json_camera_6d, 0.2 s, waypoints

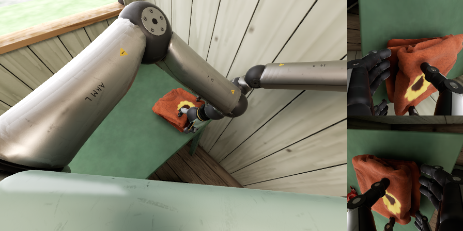R 157 -56 718, -37 21 90, 67 74 10, 53, tips 0 -38 145, 23 36 147, 0 33 147, -23 35 147. L 59 26 666, -36 21 91, -67 -74 -9, 57, tips 0 38 145, 23 -34 147, 0 -36 147, -23 -36 147. Base. Head 5 57. Camera 652, 0 -54 -84
{"right": {"position": [0.157, -0.056, 0.718], "rotation": [0.648, -0.638, 0.415, 0.666, 0.740, 0.097], "gripper": 0.053, "thumb": [0.000, -0.038, 0.145], "index": [0.023, 0.036, 0.147], "middle": [0.000, 0.033, 0.147], "ring": [-0.023, 0.035, 0.147]}, "left": {"position": [0.059, 0.026, 0.666], "rotation": [-0.652, 0.637, -0.411, -0.665, -0.741, -0.094], "gripper": 0.057, "thumb": [0.000, 0.038, 0.145], "index": [0.023, -0.034, 0.147], "middle": [0.000, -0.036, 0.147], "ring": [-0.023, -0.036, 0.147]}, "base": [0.000, 0.000, 0.000], "head": [0.079, 1.000]}

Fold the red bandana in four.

{"right": {"position": [0.158, -0.056, 0.715], "rotation": [0.649, -0.637, 0.417, 0.670, 0.738, 0.086], "gripper": 0.061, "thumb": [0.000, -0.040, 0.145], "index": [0.023, 0.039, 0.146], "middle": [0.000, 0.038, 0.146], "ring": [-0.023, 0.038, 0.146]}, "left": {"position": [0.060, 0.025, 0.663], "rotation": [-0.652, 0.639, -0.409, -0.667, -0.739, -0.091], "gripper": 0.061, "thumb": [0.000, 0.040, 0.145], "index": [0.023, -0.038, 0.146], "middle": [0.000, -0.039, 0.146], "ring": [-0.023, -0.039, 0.146]}, "base": [0.000, 0.000, 0.000], "head": [0.078, 0.998]}
